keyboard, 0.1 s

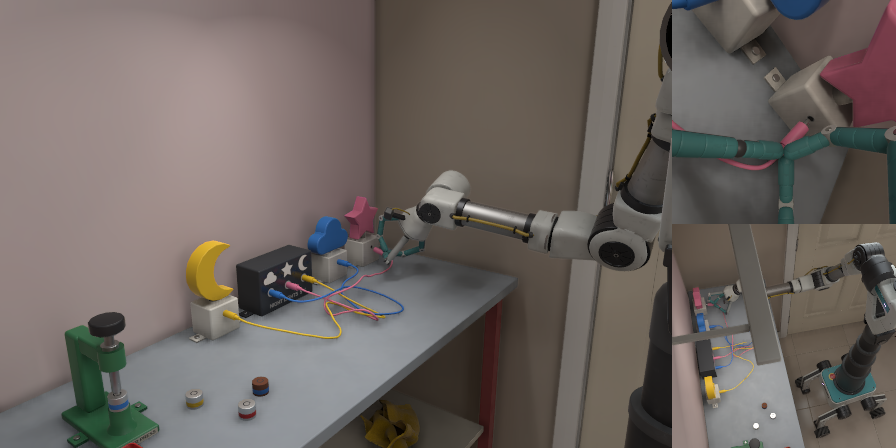R 106 500 1366, -47 71 53, 41 -35 84, 2, tips 0 -7 167, 6 3 165, -6 6 169. Base. Camera 520, -1 29 96, 100 2 0

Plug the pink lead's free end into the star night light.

> a2 r3 w1 i2 j2 x2
